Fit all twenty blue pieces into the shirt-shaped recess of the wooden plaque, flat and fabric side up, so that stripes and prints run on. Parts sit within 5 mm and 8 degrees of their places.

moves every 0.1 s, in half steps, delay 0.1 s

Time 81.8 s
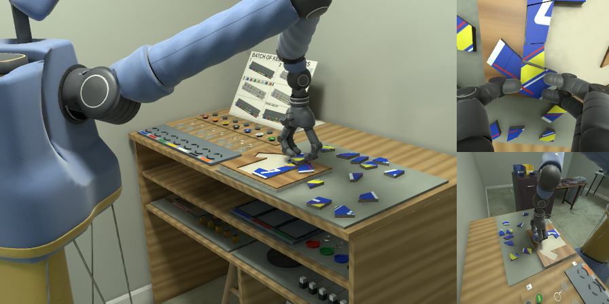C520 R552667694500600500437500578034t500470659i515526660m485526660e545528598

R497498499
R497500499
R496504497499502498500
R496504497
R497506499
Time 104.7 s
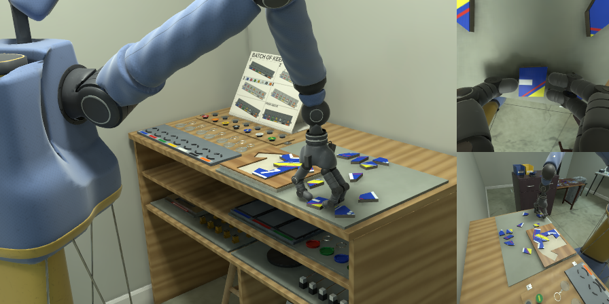C520 R556675622502600497570497429048t500464659i515534661m485534660e521516550

R497496499500498500500t500505499i500496499m500495500
hold
Ri500495500
Rt500506500i500495500m500495500
Ri500495500m500495500
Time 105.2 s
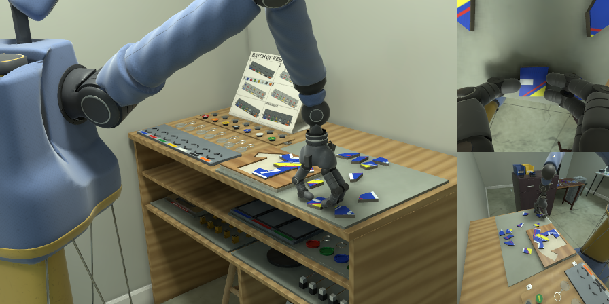C520 R556675622502600497571497430039t500468658i515530660m485530660e521516550

Rt500500499i500499500m500499500
Rt500502498i500498499m500499499
Rm500498499
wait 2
R497484499
R496468500
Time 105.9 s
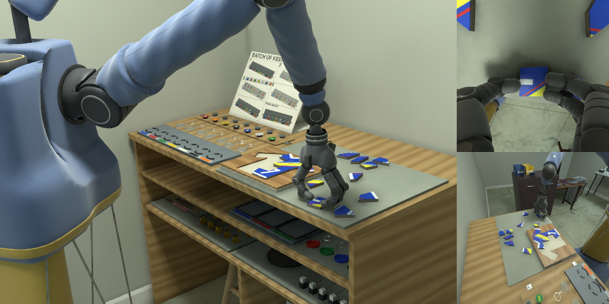C520 R556675622502600497571497430037t500469658i515529660m485529660e521515550

R495454503500504500500t500504499
R493452508500512500500
R489460523500534500500
R482472540500558500500
R476484550500574500500
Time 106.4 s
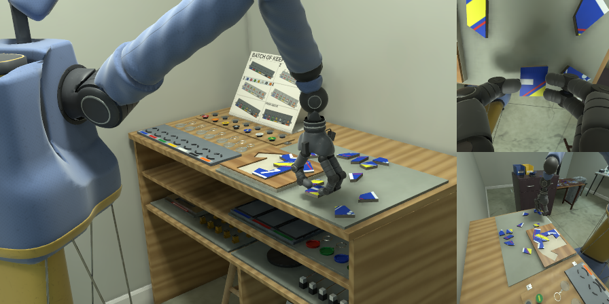C520 R555665626502600497558497418037t500469658i515529660m485529660e518512550

R472494556500582500500
R471498559500584500500
R471498559500586500500
R470496557500586500500
R470496557502586499500
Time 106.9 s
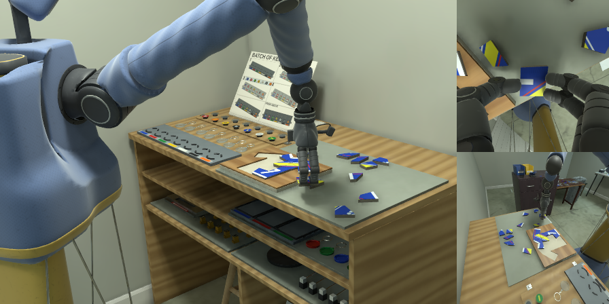C520 R548664641500600497485497401037t500469658i515529660m485529660e528522554

R471498559502586499500
R471498559502586499500
R471498559502586499500e536548527
R471496559502586499500
R470496557500584500500
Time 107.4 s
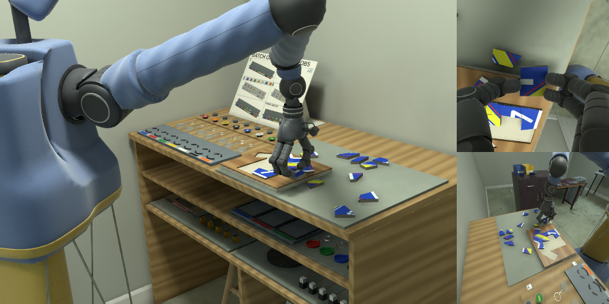C520 R541664657499600499419499442037t500469658i515529660m485529660e537535560

R471498554500580500500
R472498552500578500500
R475498548501574497500
R476498546499568498500e521514543
R477498543500564500500e507468555
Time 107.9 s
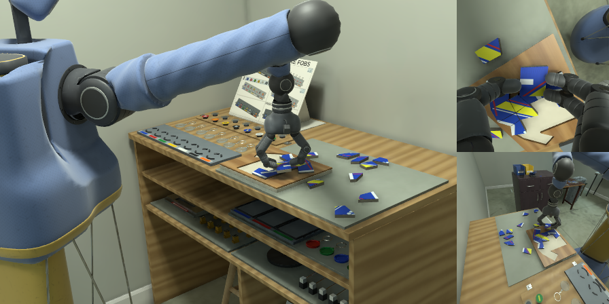C520 R534664671500600500401500510037t500469658i515529660m485529660e545544571

R476496546500566500500t500503499i500497499m500496498e499444561
R476496550502572499500e500458563
R476500550502574499500e506482557
R479504544502566499500
R484506535502550499500
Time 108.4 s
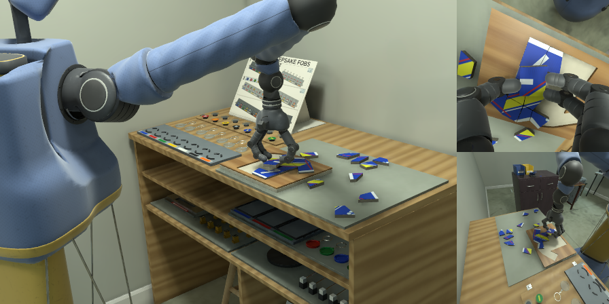C520 R528665684500600499426501568037t500469659i515529660m485529660e545532590

R487508520503530501500
R493506508503514501500
R496506502
R497504499
R497500499
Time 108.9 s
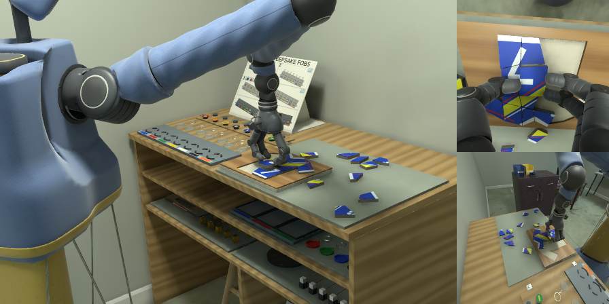C520 R527667688500600500441500581037t500469659i515529660m485529660e546532594

hold
hold
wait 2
R497498499
R497500499500502500500
R497502499
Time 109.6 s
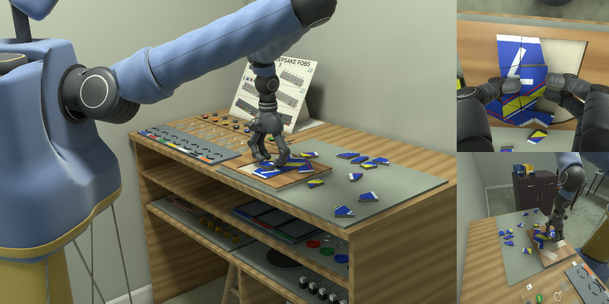C520 R527668688500600500441500581037t500469659i515529660m485529660e546533594

R497504499
R497506499
R497506499
R499504498
R500502496500502500500
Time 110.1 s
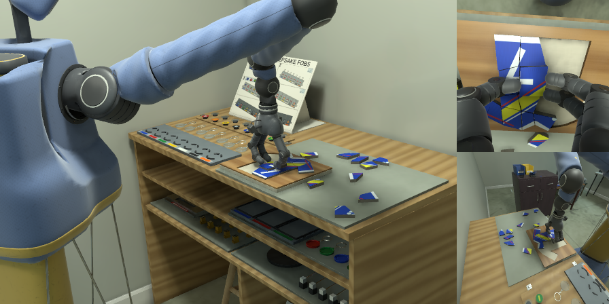C520 R527670688500600500442500581037t500469659i515529660m485529660e547533594

hold
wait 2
Rt500502499i500499500m500498499
R497494499t500501500m500499500
R497490499t500499500i500501500m500501500
R498484501t500497500i500503500m500503500
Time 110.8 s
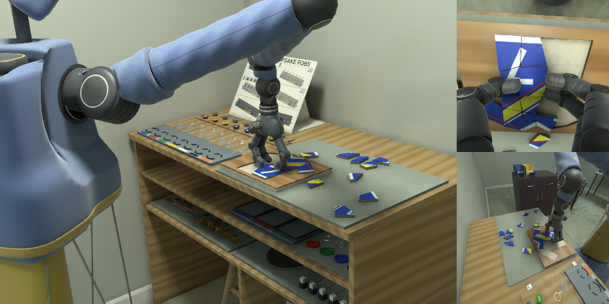C520 R527670688500600500442500582037t500469659i515529660m485529660e547534593

R502480504500502500500t500496500i500504500m500504500
R511480513500506500500m500503500
R534484532502518499500t500499500
R557488556502530499500
R579492577503540501500
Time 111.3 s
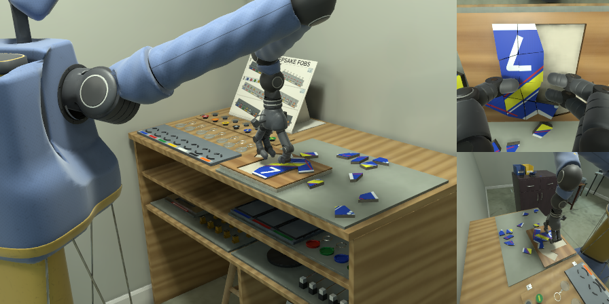C520 R532666693500600501450499587045t500465659i515533660m485533660e546532595

R588496588503548501500
R592500591502550499500
R588502588504546498500
R574508573504538498500
R555516553504530498500
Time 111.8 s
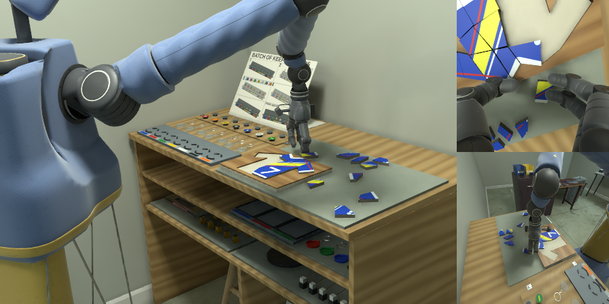C520 R557667718499600502493498600045t500466659i515533660m485533660e546530619

R533520530504520498500
R513522513
R502518504504502498500
R497512499
hold
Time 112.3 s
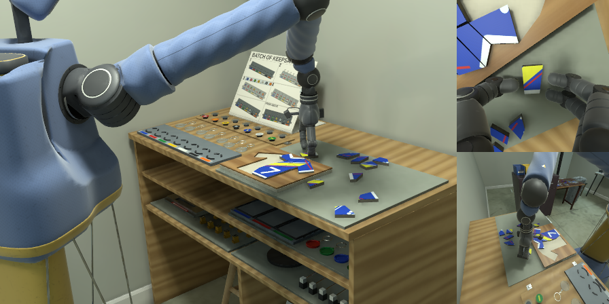C520 R562673722500600503502497600045t500466659i515533660m485533660e547533624

hold
hold
R497498499t500502500i500498500m500498500
hold
R499500498
R499502498
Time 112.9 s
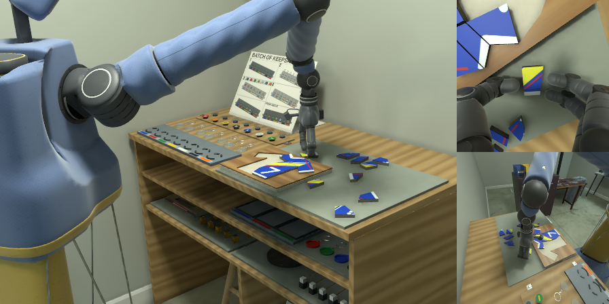C520 R562673722500600503502497600042t500467659i515531660m485531660e548533624

R497504499
R497504499
R497502499
R497500499
hold
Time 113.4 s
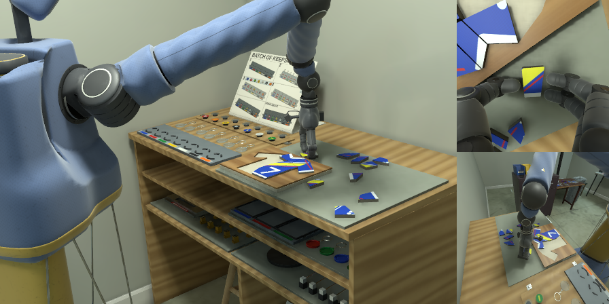C520 R563675722500600503502497600041t500468659i515531660m485531660e548534624

hold
hold
R497496499500502500500t500505500i500495500m500495500
R496494500
Ri500495500m500495500
R497496499t500503500i500495500m500495500
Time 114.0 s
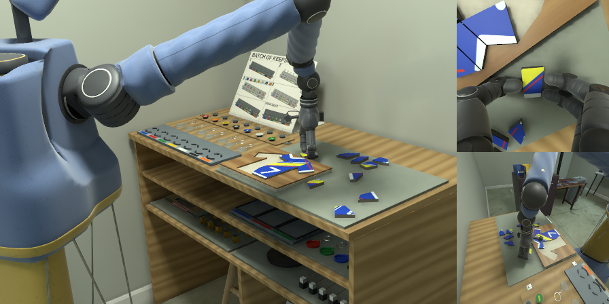C520 R562675722500600503503497600032t500472659i515526660m485526660e548534624

Ri500495500m500495500
Rt500503500i500495500m500495500
Rt500499500i500495500m500499500
Rt500500499i500499499
Rt500502498i500499499m500499499
hold
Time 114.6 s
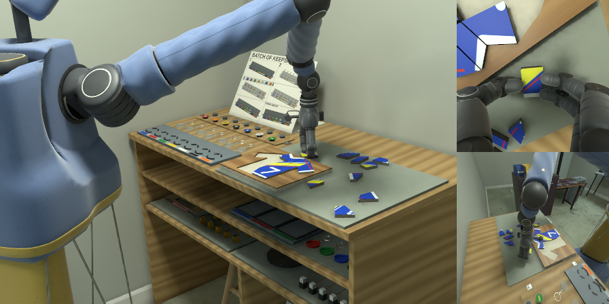C520 R562675722500600503502497600027t500473658i515522660m485522660e548534624

Rt500504498i500498499m500497499
Rt500504499
hold
hold
R497482499
R497466499
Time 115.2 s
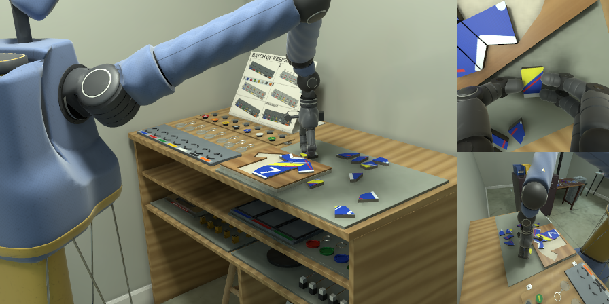C520 R562675722500600503502497600026t500473659i515522660m485522660e548534624

R495454498500496500500
R489454496500486500500
R479460490500466500500
R468470485499442498500
R459482480499422498500
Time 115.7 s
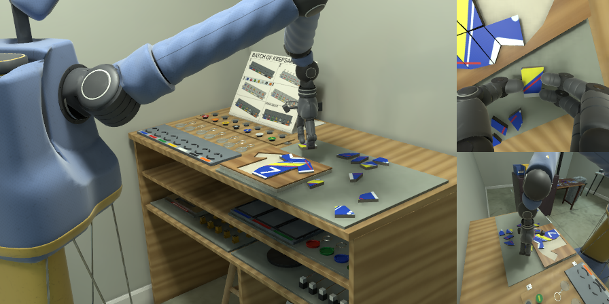C520 R560665721500600504485496599026t500474659i515522660m485522660e545527620

R451492478498412501500e491482496
R447496475498408501500
R448496477500406500500
R450496476500406500500
R449496474498406501500
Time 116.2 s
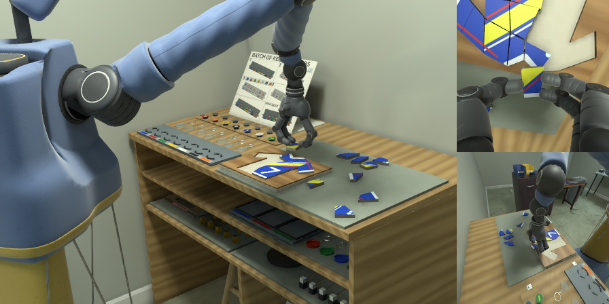C520 R547664715498600502417497555026t500474659i515522660m485522660e542520618

R447496475497406499500
R448496477499406498500
R448498477500406500500
R449496474500406500500
R447496475500406500500
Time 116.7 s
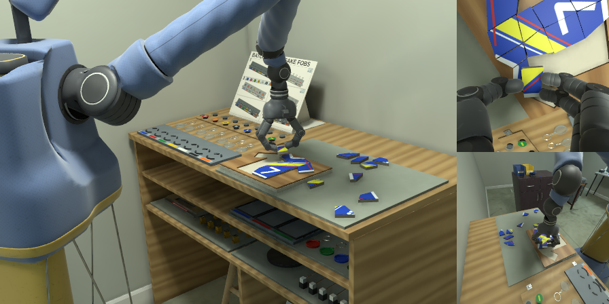C520 R534664709499600500404499471026t500474659i515522660m485522660e536511620

R447496475500406500500
R447496475501406502500
R447496475501406502500
R449496474502406499500
R450498476502406499500
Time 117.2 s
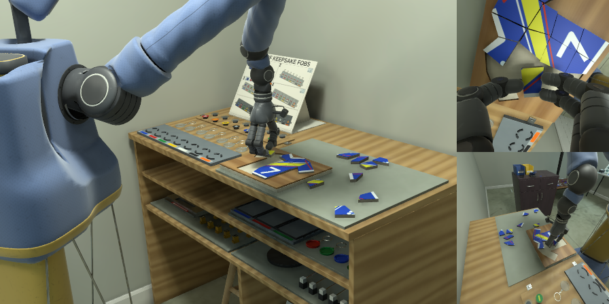C520 R522664703499600499453499412026t500474659i515522660m485522660e533506620

R448498477501408502500e514518479
R451500478501412502500e520526477
R460506478501426502500e512516492
R468510485500442500500e502504508
R478514491498464501500
